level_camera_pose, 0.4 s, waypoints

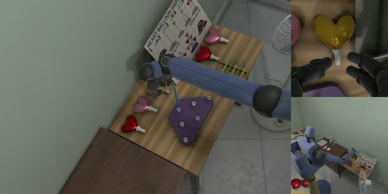R -144 1451 755, 14 96 23, 58 -27 77, 28, tips 0 -26 176, 15 24 178, -15 25 178. Base. Camera 1526, -14 89 43, 99 16 0
R464863439514596523558473577028t500500500i500500500m500500500 B500500500

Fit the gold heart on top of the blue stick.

R464874440515595528557468576028
